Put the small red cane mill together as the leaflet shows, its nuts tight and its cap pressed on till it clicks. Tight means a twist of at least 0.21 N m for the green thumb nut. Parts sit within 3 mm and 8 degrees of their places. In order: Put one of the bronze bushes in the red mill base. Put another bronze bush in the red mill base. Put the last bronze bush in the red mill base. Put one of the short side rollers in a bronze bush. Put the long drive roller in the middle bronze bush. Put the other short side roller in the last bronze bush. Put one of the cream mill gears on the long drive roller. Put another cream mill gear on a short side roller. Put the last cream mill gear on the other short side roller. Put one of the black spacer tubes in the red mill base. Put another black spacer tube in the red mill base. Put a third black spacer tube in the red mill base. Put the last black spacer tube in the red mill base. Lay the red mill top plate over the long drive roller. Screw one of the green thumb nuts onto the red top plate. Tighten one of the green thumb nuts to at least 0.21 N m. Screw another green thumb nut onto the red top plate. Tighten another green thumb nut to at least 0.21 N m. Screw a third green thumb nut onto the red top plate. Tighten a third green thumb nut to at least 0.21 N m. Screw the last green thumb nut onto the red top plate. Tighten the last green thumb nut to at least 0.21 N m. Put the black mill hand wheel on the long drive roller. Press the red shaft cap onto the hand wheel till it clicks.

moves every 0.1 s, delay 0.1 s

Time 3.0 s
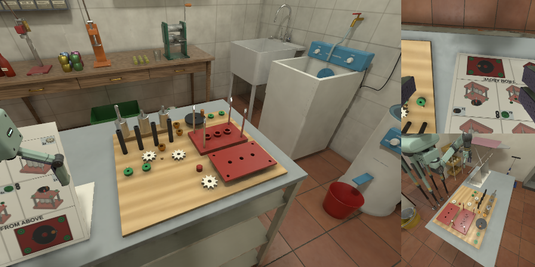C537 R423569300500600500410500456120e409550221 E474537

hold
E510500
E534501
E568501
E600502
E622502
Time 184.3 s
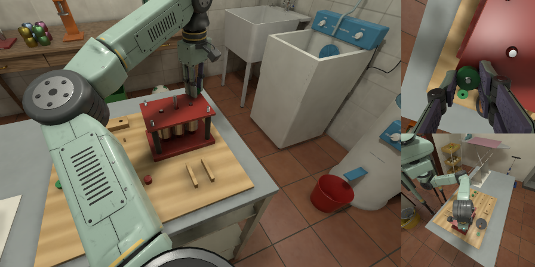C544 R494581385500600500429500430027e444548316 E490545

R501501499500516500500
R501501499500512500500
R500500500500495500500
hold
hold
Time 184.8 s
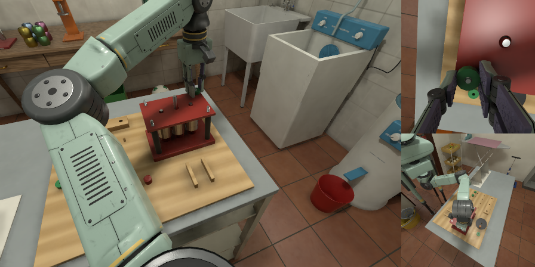C544 R494581385500600500417500445027e444548316 E490545

hold
hold
R500500500500499500514
R500500500500499500511
hold
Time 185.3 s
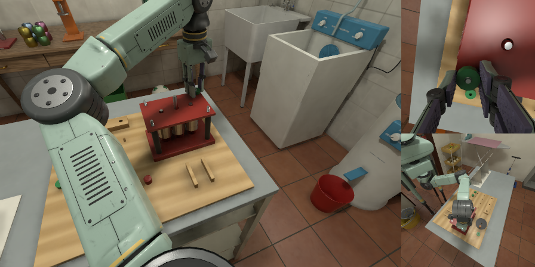C544 R494581385500600500419500441031e444548316 E490545

hold
hold
hold
R500491500
R500481500
R500473501500496499500
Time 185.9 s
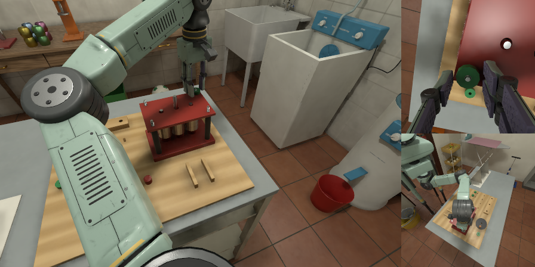C545 R494579385500600500420500441038e444548315 E490545

R498473503500491500507
R495483507500481500500
R492495510500471500500
R489503513500463500500
R488505514500458500500
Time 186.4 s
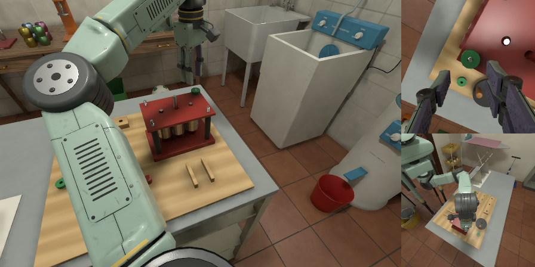C544 R492571388500600500443500418045e448542316 E490545

R488506514500457500500
R488507514500457500500
R489509514500457500500
R489510514500456501500
R488512514500456501500
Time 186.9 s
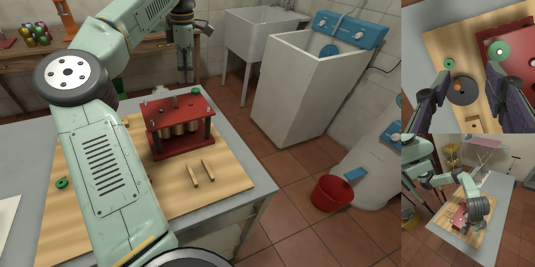C544 R486574396501600499516499401045e451541317 E490545

R488515515501456500500
R488519515501456500500
R488524515500456500500
R489532514500458500500
R489540513500461501500
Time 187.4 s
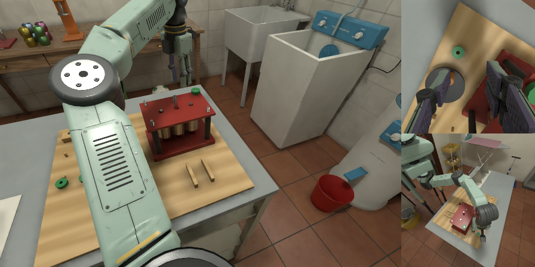C544 R479584403501600499582499443045e453544320 E490545

R491545509500470501500
R494546506501479500500
R497538503501489500500
R499525501
R500512500500499500500
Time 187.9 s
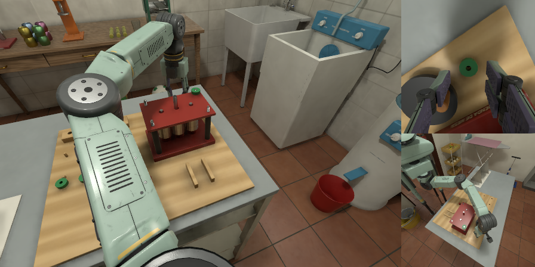C544 R476605407500600500598500480045e449553321 E490545

R500505500
hold
hold
R500508500
R499516499
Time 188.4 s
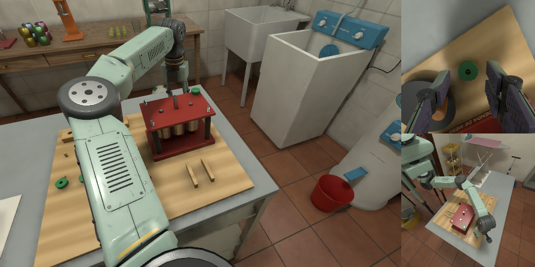C544 R476608407500600500598500481045e449555322 E490545

R499519499
R500515500
R501509500
hold
hold
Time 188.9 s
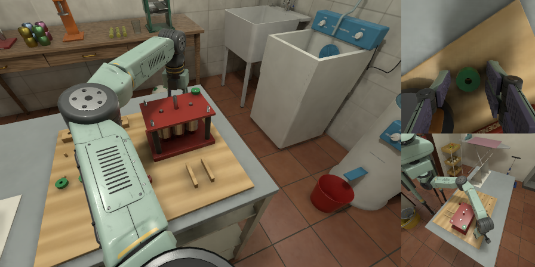C544 R476615407500600500598500481045e447558322 E490545

R500500500501500500473
R500500500
hold
hold
hold
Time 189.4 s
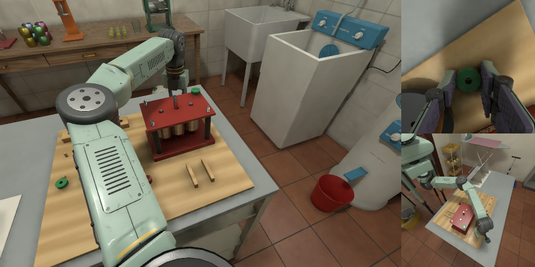C544 R476615407500600500598500481028e447558321 E490545

hold
hold
hold
hold
hold
R500488500
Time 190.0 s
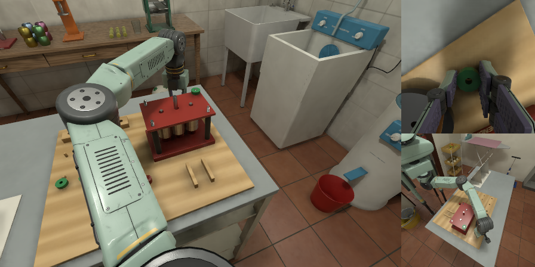C544 R476615407500600500598500481027e447558321 E490545

R500474500
R499458498500498500500
R498450495499493501500
R494447489499481501500
R491449482500469500500
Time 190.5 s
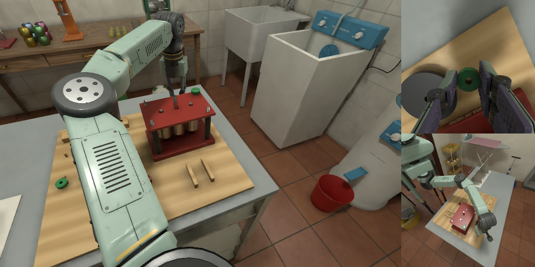C544 R476600406500600500599500485027e449551320 E490545

R487458476500459500500
R486470474499456500500
R486479474499453500500
R486484474500453499500e481489477
R486487473500454499500e478499479
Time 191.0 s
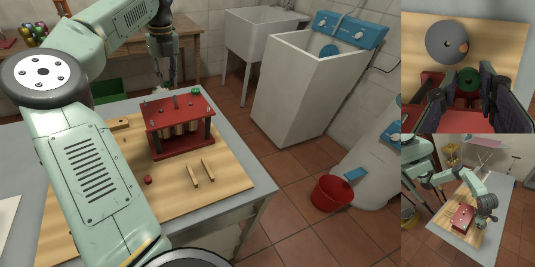C544 R470580394499600500585501552027e444538310 E490545

R485489473500453500500e479499479
R486492474499454500500e482497478
R486492473499453500500e482498478
R485493473499453499500e484496476
R486494474499455499500e484500478
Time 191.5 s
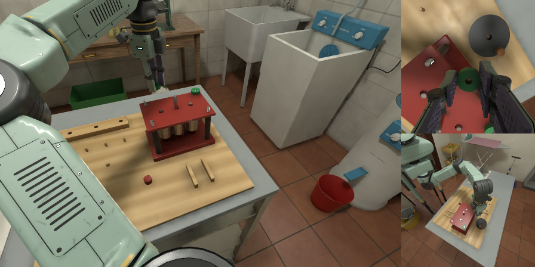C544 R462575380499600501518500598027e433536298 E490545

R487495476499458500500e487499479
R490498480500466500500e490497481
R493505488500478500500
R497510494499490500500
R499509499499496500500
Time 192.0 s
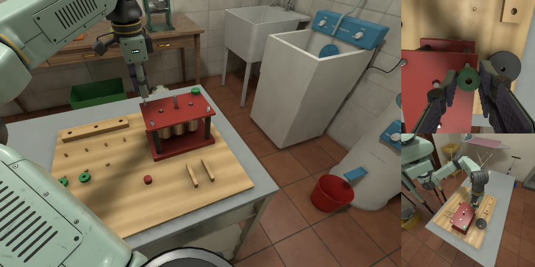C544 R457573370500600501455499589027e427535287 E490545

hold
hold
hold
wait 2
R500503500
R500507500
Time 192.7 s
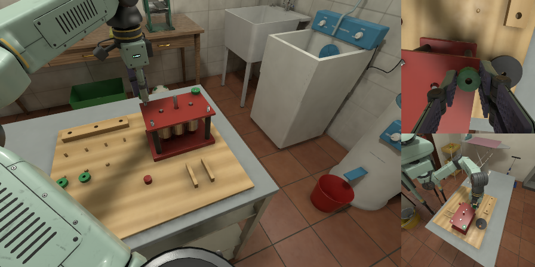C544 R456575369500600500452500588027e426535287 E490545

R500509500
R500509500
R500508500
R500508500500504500500
R500505500500523500500
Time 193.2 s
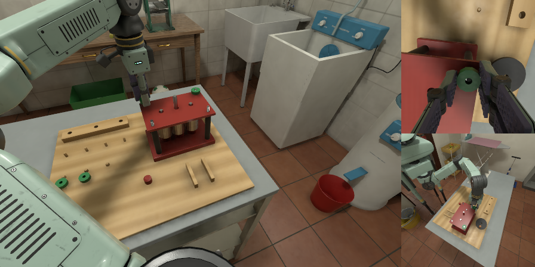C544 R456580369500600500452500588027e425537287 E490545

R500502500500543500500
R500501500500555500500
R500501500500557499500
R500501500500558499500
R500501500500557500500
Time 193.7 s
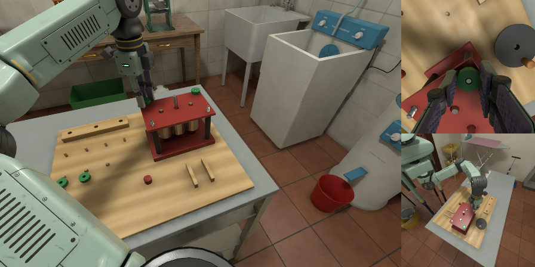C544 R456581369500600500531500595027e423542288 E490545

R500501500500558500500
R500501500500558500500e498509503
R500501500500557500500e499503501
R500501500500558500500
R500501500499557500500e500499499
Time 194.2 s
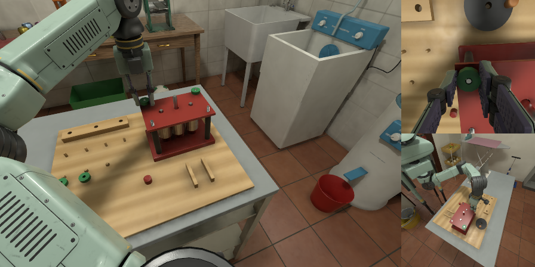C544 R456581370500600501597500523027e422548290 E490545

R500501500499557500500
R500501499500557500500e499501499
R500501499500558500500e500497498
R500501499499557500500
R500501500499557501500e500504502
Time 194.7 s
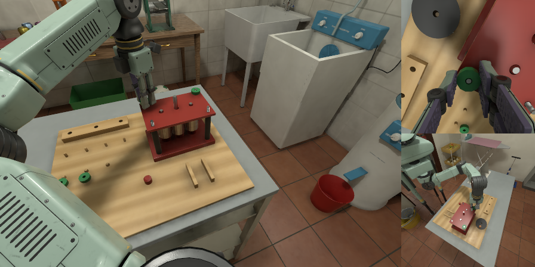C544 R456581370500600501570500429027e422548290 E490545

R500501499500556501500e500499500
R499501499500557500500
R499501499500557500500e500498499
R499501500500557500500e500497497
R500501500500557501500
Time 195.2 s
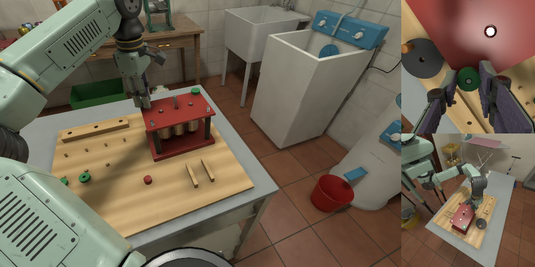C544 R457581370500600500476500403027e422548291 E490545

R500501500500556501500e500498499
R499501500500557500500
R499501499500556500500e499505502
R499501500500556500500e500501500
R499501500500552500500e501496499
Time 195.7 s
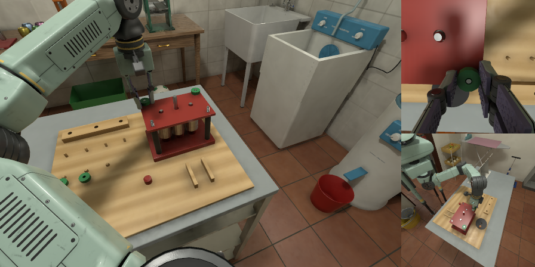C544 R457581369500600500404500470027e422549291 E490545

R499501500500533501500
R499501500500514501500
hold
hold
R500501500500501500515
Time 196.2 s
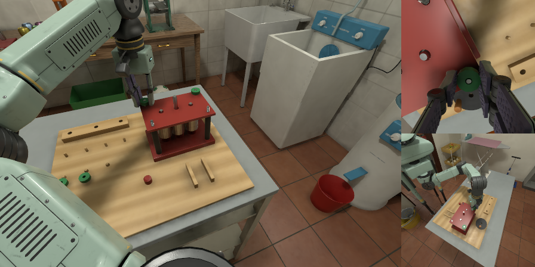C544 R457581369500600500401500510027e422548291 E490545

R500501500500498500509
R500501500500479501500
R500500500500459501500
R500499500500448500500
R499499501500445500500
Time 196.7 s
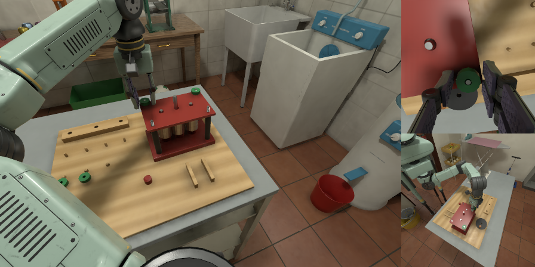C544 R456581369500600500404500473036e422546290 E490545

R500500501500446500500
R500500501500445500500e505483493
R500500500501445500500
R499499500501445500500e501496497
R499500500500445500500
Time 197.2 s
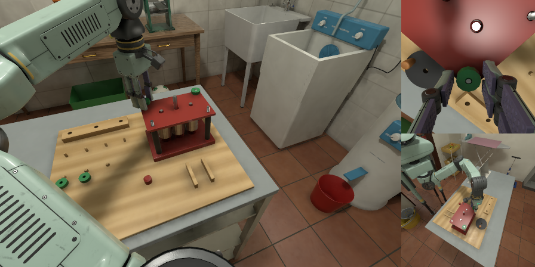C544 R456581370499600500469500405036e424539287 E490545

R500501500500445499500e498504501
R500500500500445500500
R500500499500445500500e499502500
R499500500500445500500e499502500
R500500500501446500500e499500499
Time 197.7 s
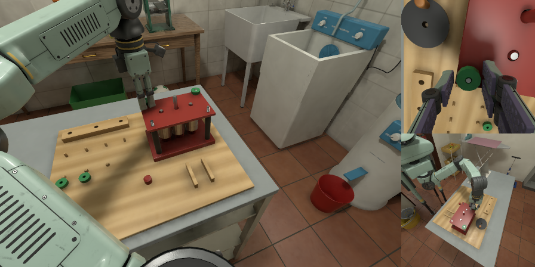C544 R456581369500600500563500422036e424538287 E490545

R500500500500446500500e499501500
R500500499500445500500
R500500500500445500500e499502500
R500499499500446500500
R500500500500446500500e499503500
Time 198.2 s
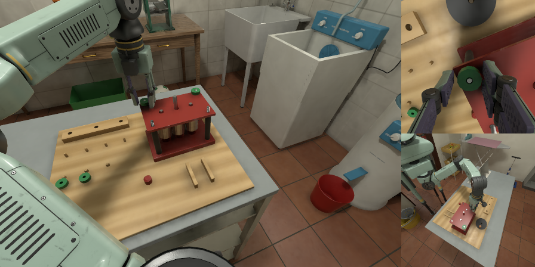C544 R456581369500600500600500509036e424539287 E490545

R500500500500446500500e500502500
R501501500500446500500e501499500
R500500500500446500500e500500500
R500499500500446500500e500500501
R500499500500449500482e499504503
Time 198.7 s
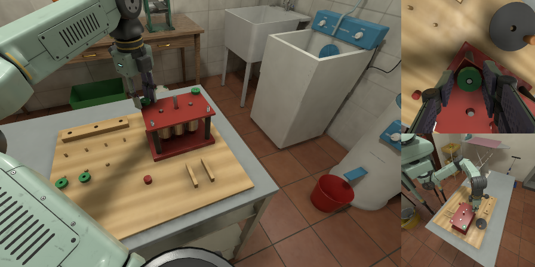C544 R456581369500600500548500588036e424539287 E490545

R501499500500466500500
R500500500500488500500
R500500500500518500500
R499500500500542500500
R499500500500554500500
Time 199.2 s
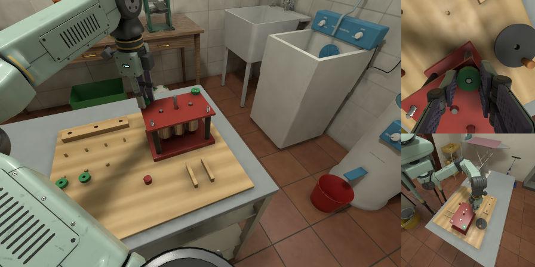C544 R456581369500600500529500596028e424540287 E490545

R499500500500556500500
R499500500500556500500
R499500500500556500500
R500500500500556500500e499505502
R500500500500555500500
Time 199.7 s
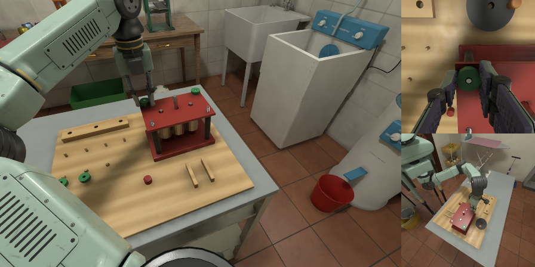C544 R456581369500600500596500528027e422547290 E490545

R500500500500556500500
R500500500500555500500e500499499
R500500500500555500500e501495498
R500500500500555500500e500499500
R500500500500556500500e501497499
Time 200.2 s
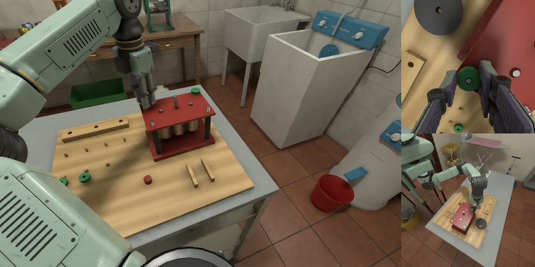C544 R456581370500600500575500434027e422548291 E490545

R500500500500555500500
R500500500500557500500e500503502
R500500499500555500500e500498499
R500500499500555500500
R500500499500556500500e500499499
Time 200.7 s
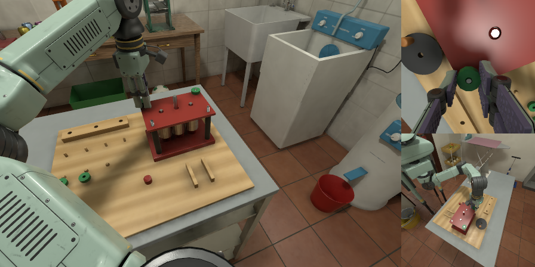C544 R456581370500600500486500401027e422548291 E490545

R500500499500556500500e500497499
R500500499500556500500
R500500499500555500500e499501499
R500500499500555500500e500498498
R500500499500555500500
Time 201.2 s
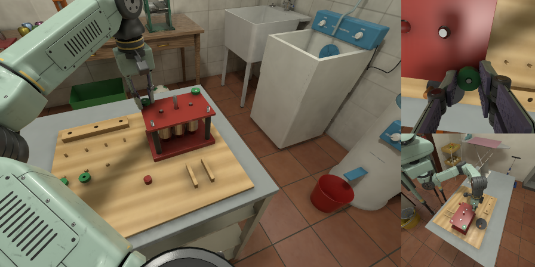C545 R457581369500600500409500458027e422548291 E490545

R500500499500552500500
R500500499500533500500
hold
hold
hold
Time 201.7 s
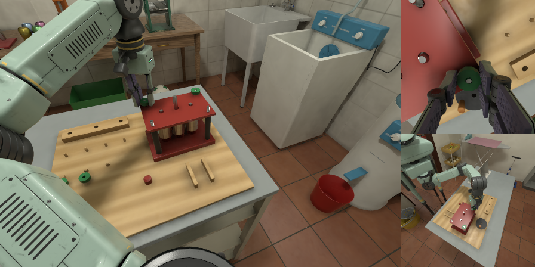C545 R457581369500600500401500517027e421551292 E490545

R500500499500501500514
R499500499500498500509
R499500499500479500500
R500500500500459500500
R501500501500447500500
R500499501500445500500
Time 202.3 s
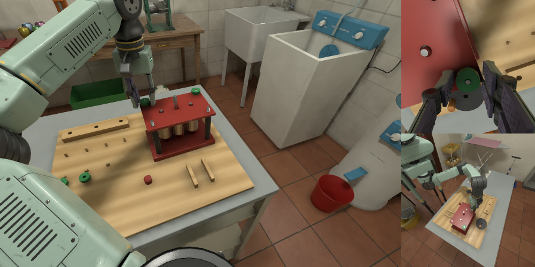C544 R456581369500600500401500490036e422549291 E490545

R500500500500446500500e504483493
R499500500500445500500
R500500500500446500500
R500499501501445500500
R499500500501445500500e502493497
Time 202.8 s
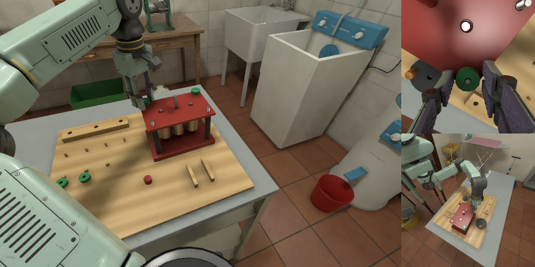C544 R456581369500600500453500412036e424541288 E490545

R499500500500445500500e500498499
R499500500500445499500e500499499
R500500500500444500500e499501500
R500500499500445500500
R500500500500445500500e499502500
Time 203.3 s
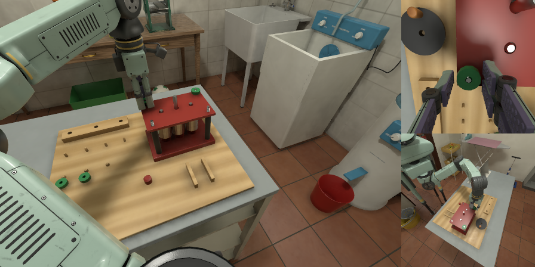C544 R456581369500600500548500412036e424539287 E490545

R500500500500446500500
R500500500500446500500e499502500
R500499499500445500500e499501500
R500500499500446500500e500500499
R500500500500446500500e500501500
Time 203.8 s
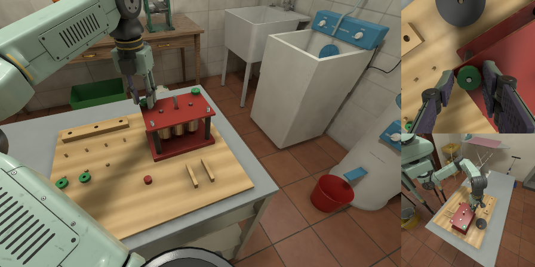C544 R456581369500600500600500492036e424539287 E490545

R500500500500446500500
R500500500500445500500e499502501
R500500500500446500500
R501500500500445500500e499502501
R501500500500449500482e500502501
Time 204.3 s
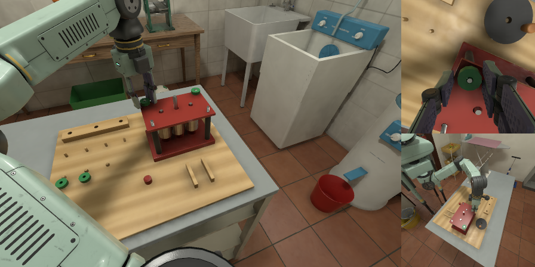C544 R456581369500600500562500578036e424539287 E490545

R501500500500465500500
R500500500500489500500
R500499500500518500500
R499500499500541500500
R499500500500553500500
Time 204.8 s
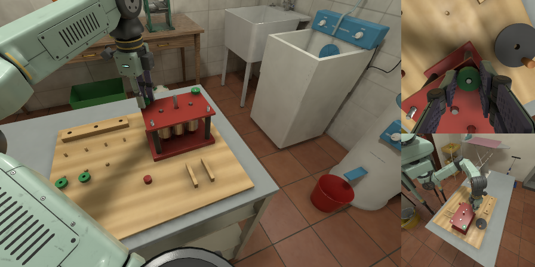C544 R456581369500600500528500596028e424539287 E490545

R499500500500554500500
R500500500500556500500
R500500500500556500500
R500500500500555500500
R500500500500555500500e499503501
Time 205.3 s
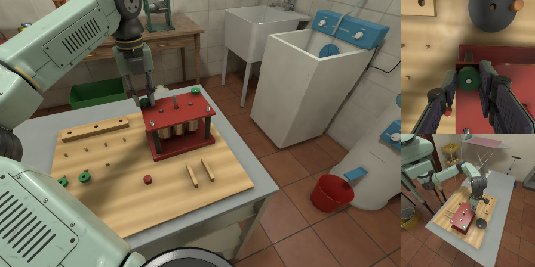C545 R456581369500600500595500532027e422546290 E490545

R500500500500555500500
R500500500500555500500e500502502
R500500500500555500500e501497499
R500500500500555500500
R500500500500555500500e500498499
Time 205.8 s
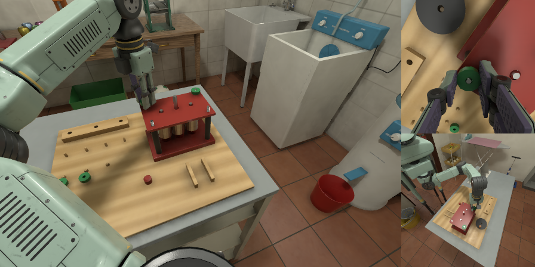C544 R456581369500600500579500438027e422548291 E490545

R500500499500555500500e500497499
R500500499500554500500
R500500499500555500500e500501500
R500500499500556500500e500498498
R500500499500554500500
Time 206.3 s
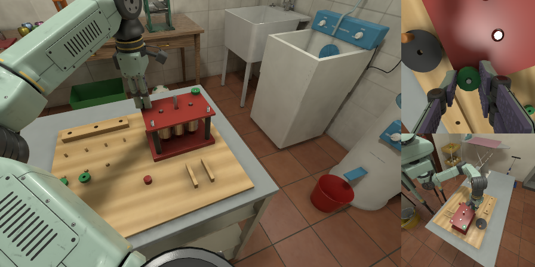C545 R456581369500600500492500400027e422548291 E490545

R500500499500555500500e499502500
R500500499500555500500e500499499
R500500499500554500500
R500500499500555500500e500498498
R500500499500555500500
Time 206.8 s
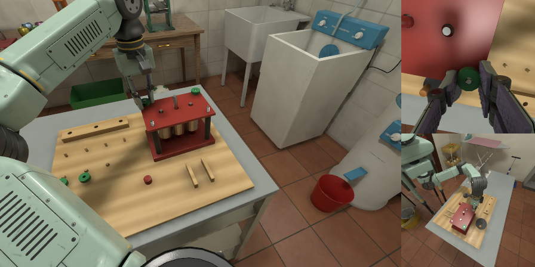C544 R457581369500600500412500452027e422549291 E490545

R500500499500552500500e499503500
R500500499500532500500
R500500499500513500500
hold
hold
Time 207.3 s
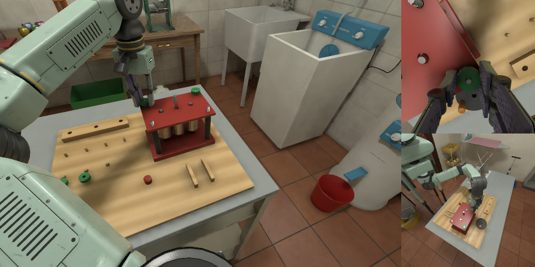C545 R457581369500600500402500518027e422549291 E490545

R500500499500500500515
R500500499500498500509
R500500499500479500500
R500500500500457500500
R500500501500446500500
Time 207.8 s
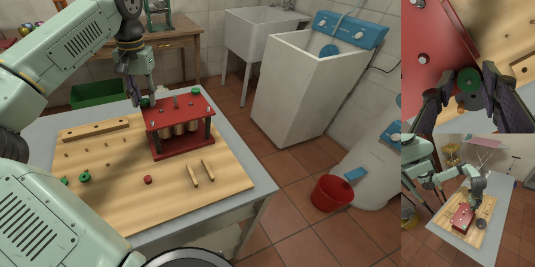C544 R457581369500600500400500508036e422548291 E490545

R500499501500444500500
R500499501500443500500
R499500500500442500500
R499500500501443500500
R499500500501443500500e502490495
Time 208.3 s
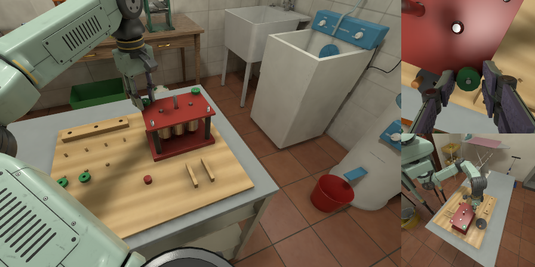C544 R457581369500600500438500421036e423542288 E490545

R500500500500443500500e501495498
R500500500500445500500
R500500500500444500500e500500500
R499500500500443500500e499503500
R500500500500444499500e498506501
